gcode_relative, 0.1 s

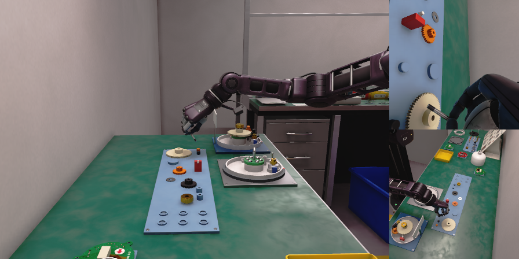R 623 -360 76, 40 -36 -84, 64 77 -3, 0, tips 15 32 90, 16 45 92, 6 38 54, -9 35 48, -18 35 43. Base. Camera 445 591 332, 16 -96 -24, -99 -16 -1

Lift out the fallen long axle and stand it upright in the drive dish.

G91 G1 X12.0 Y-3.0 Z-0.9 A-1.4 B-1.6 C1.7 S0.0
